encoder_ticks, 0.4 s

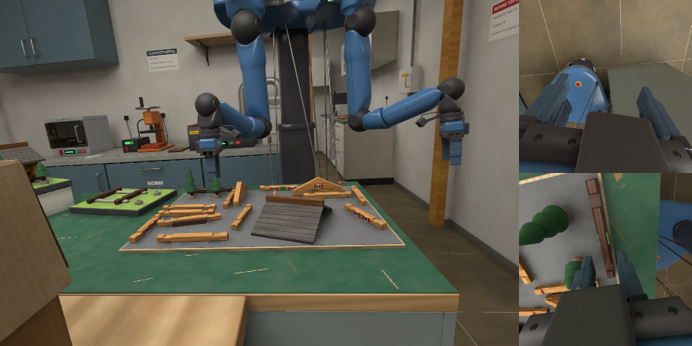R joints 37 -12 127 0 -113 65, 296 -378 64, 2 -2 -100, -98 21 -2, 32. L joints 35 -5 118 0 -108 27, 352 405 57, 7 5 -100, 88 -47 4, 94. Torso joints 789. Base. Camera 1175 -316 271, -97 9 -23, 11 99 -7
2468,1908,3488,2047,766,2791,32,2446,1992,3391,2048,817,2357,94,789,0,0,2048

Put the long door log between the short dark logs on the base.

2514,1926,3434,2048,785,2746,32,2446,1991,3391,2048,817,2357,94,789,0,0,2048
